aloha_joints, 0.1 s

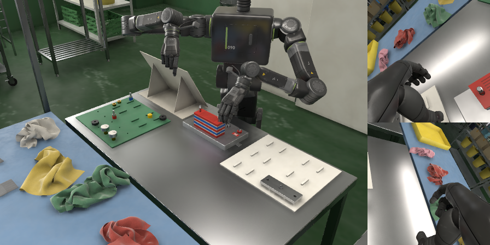R joints 98 68 -74 128 78 -82 51, 398 -240 382, 0 0 -100, 98 17 0, 41, tips 15 8 118, 15 85 119, 7 44 74, -10 40 66, -22 39 59. L joints 48 24 -62 120 34 -86 39, 390 -5 182, 1 1 -100, -81 59 0, 70, tips 15 -4 125, 21 -90 126, 4 -89 126, -12 -90 122, -28 -92 108. Torso joints 382. Base. Camera 1723 125 968, -83 -21 -52, -23 97 -2
[0.844, 0.424, -1.082, 2.095, 0.595, -1.495, 0.686, 0.73, 0.015, -0.004, 0.125, 0.021, -0.090, 0.126, 0.004, -0.089, 0.126, -0.012, -0.090, 0.122, -0.028, -0.092, 0.108, 1.708, 1.193, -1.292, 2.240, 1.364, -1.439, 0.883, 0.43, 0.015, 0.008, 0.118, 0.015, 0.085, 0.119, 0.007, 0.044, 0.074, -0.010, 0.040, 0.066, -0.022, 0.039, 0.059, 0.382, 0.000, 0.000, 0.000]

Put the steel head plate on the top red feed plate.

[0.844, 0.521, -1.026, 2.010, 0.676, -1.373, 0.564, 0.73, 0.015, -0.004, 0.124, 0.021, -0.090, 0.126, 0.004, -0.090, 0.126, -0.012, -0.090, 0.122, -0.027, -0.091, 0.109, 1.708, 1.192, -1.292, 2.240, 1.363, -1.439, 0.883, 0.43, 0.015, 0.008, 0.118, 0.016, 0.085, 0.119, 0.007, 0.044, 0.074, -0.010, 0.040, 0.066, -0.020, 0.039, 0.059, 0.382, 0.000, 0.000, 0.000]
